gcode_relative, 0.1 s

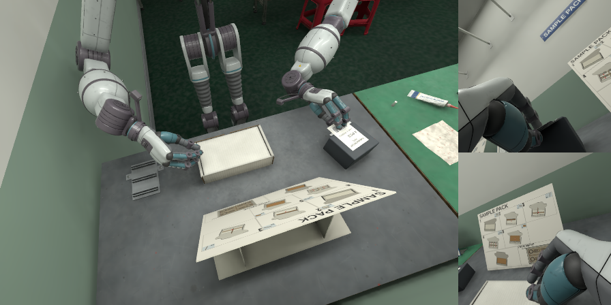R 531 -188 939, 0 81 -58, 100 -1 -1, 2, tips 21 47 153, 30 69 155, 6 70 155. L 551 316 877, 85 25 -46, -44 -13 -89, 1, tips 22 -51 153, 30 -71 155, 6 -72 154. Base. Camera 888 -137 1489, -50 8 -86, 28 96 -8

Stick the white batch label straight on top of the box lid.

T1 G91 G1 X0.0 Y0.0 Z0.0 A0.0 B0.0 C0.0 S2.7
T2 G91 G1 X0.0 Y0.0 Z0.0 A0.0 B0.0 C0.0 S0.0
